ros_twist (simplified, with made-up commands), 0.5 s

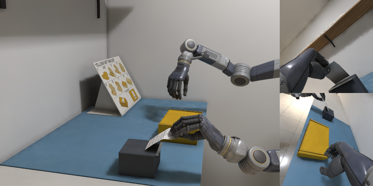R 630 -266 956, -10 -3 -99, 60 79 -8, 40, tips 15 19 124, 21 74 125, 4 74 126, -12 75 122, -27 77 109. L 729 227 957, 95 -22 -21, -20 5 -98, 0, tips 15 -40 124, 21 -50 126, 4 -50 126, -12 -46 120, -27 -48 110. Base. Camera 859 1074 1253, -3 -98 -21, -100 2 1

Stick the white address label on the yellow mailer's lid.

right_twist: {linear: {x: 0.003, y: 0.006, z: -0.002}, angular: {x: 0.00, y: 0.00, z: 0.00}}
right_gripper: {position: 0.040}
right_thumb: {thumb_x: 0.000, thumb_y: 0.000, thumb_z: 0.000}
right_index: {index_x: 0.000, index_y: 0.000, index_z: 0.000}
right_middle: {middle_x: 0.000, middle_y: 0.000, middle_z: 0.000}
right_ring: {ring_x: 0.000, ring_y: 0.000, ring_z: 0.000}
right_little: {little_x: 0.000, little_y: 0.000, little_z: 0.000}
left_twist: {linear: {x: -0.059, y: -0.066, z: 0.071}, angular: {x: 0.06, y: 0.29, z: -0.06}}
left_gripper: {position: 0.000}
left_thumb: {thumb_x: 0.000, thumb_y: 0.000, thumb_z: 0.000}
left_index: {index_x: 0.000, index_y: 0.000, index_z: 0.000}
left_middle: {middle_x: 0.000, middle_y: 0.000, middle_z: 0.000}
left_ring: {ring_x: 0.000, ring_y: 0.000, ring_z: 0.000}
left_little: {little_x: 0.000, little_y: 0.000, little_z: 0.000}
cmd_vel: {linear: {x: 0.000, y: 0.000}, angular: {z: 0.000}}
